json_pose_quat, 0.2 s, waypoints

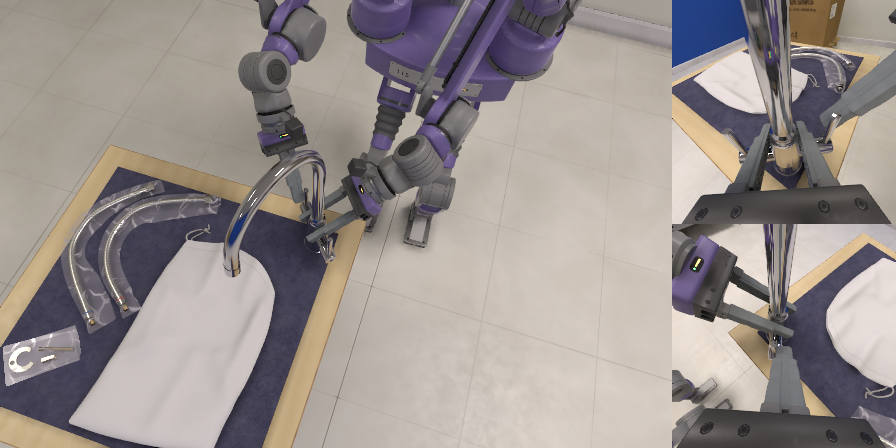R 493 -185 98, 45 40 -80, 67 -74 1, 0. L 541 -144 81, 52 -67 -53, -79 -61 0, 36. Camera 969 5 931, -46 -11 -88, -30 95 4
{"right": {"position": [0.493, -0.185, 0.098], "rotation": [0.111, -0.885, -0.340, -0.297], "gripper": 0.000}, "left": {"position": [0.541, -0.144, 0.081], "rotation": [0.214, 0.786, -0.384, 0.435], "gripper": 0.036}}

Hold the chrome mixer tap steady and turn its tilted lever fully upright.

{"right": {"position": [0.492, -0.184, 0.099], "rotation": [0.114, -0.885, -0.342, -0.295]}, "left": {"position": [0.542, -0.144, 0.082], "rotation": [0.212, 0.788, -0.380, 0.436], "gripper": 0.000}}
